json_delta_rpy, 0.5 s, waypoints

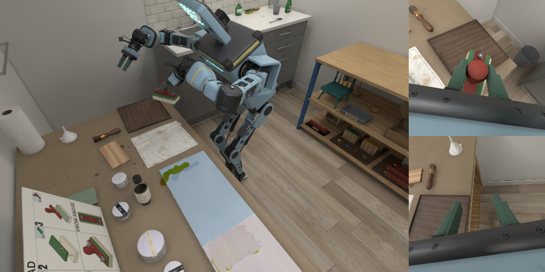R 606 -342 223, 75 15 -64, 20 -98 0, 54. L 478 -25 206, 52 -58 -63, -74 -67 0, 34. Base. Camera 837 1045 845, -35 -64 -68, -86 52 -4

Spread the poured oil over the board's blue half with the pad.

{"right": {"position": {"x": 0.0, "y": -0.1, "z": 0.2}}, "left": {"position": {"x": -0.3, "y": 0.0, "z": 0.5}, "grip": 0.00}, "base": {"forward": -0.9, "left": 78.1, "turn_left": 0.1}}
